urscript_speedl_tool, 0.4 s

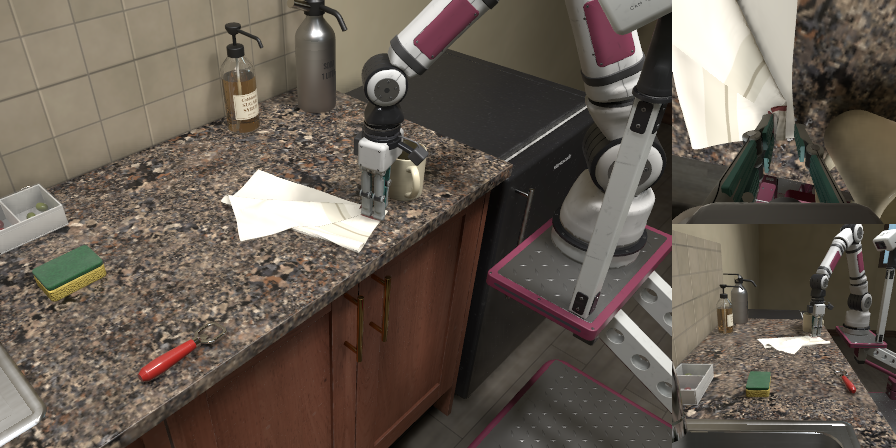R 75 646 920, -1 100 1, 50 0 87, 26. Camera 669, 0 60 80, 100 1 0

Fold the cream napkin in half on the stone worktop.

speedl(in_tool([0.002, -0.001, -0.003, 0.00, 0.00, 0.00]), a=5)
rq_move(188)
